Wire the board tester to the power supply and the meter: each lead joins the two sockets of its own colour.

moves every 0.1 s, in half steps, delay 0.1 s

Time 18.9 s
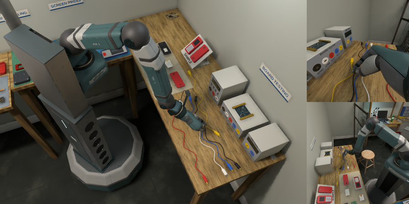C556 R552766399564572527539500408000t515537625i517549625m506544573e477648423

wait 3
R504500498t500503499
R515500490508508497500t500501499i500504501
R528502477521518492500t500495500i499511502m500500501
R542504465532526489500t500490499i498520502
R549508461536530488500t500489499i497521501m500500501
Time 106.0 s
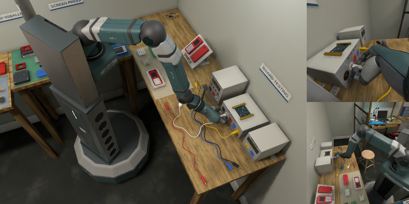C556 R578768411577558528533502406003t519533607i519557608m507545563e492660437

R507500504505504491500t501517491i503485491
Rt501519489i504483490
R507498501t501521487i504482488
hold
Ri504481487
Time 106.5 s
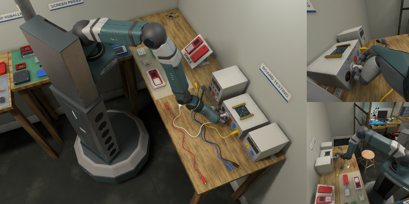C556 R578768411580553528531503405003t518534607i518557608m507545563e493661437

Rt502523486i505479485
R507498501t503525484i505477483
R510498501t503525483
R511500503
R514500502499498499500
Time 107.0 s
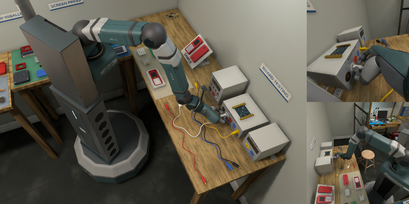C556 R578768411580553528531503405002t518534607i519557608m507545563e493661437

R516498504
R516498504
R511500503
hold
Ri505476481
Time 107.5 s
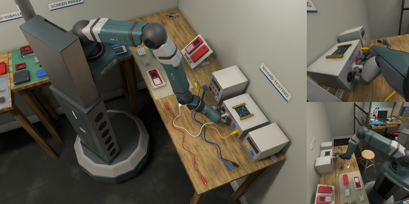C556 R579767412580553528532503405002t517534606i519558609m507545563e493662438

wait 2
R503500500500500500500
R499500499i505476482
Rt502518489i503483488m500499503
Rt501503498i500499496m500498507
Rt500492499i498511499m500499507
R500498500t500489500i498513499m500500506
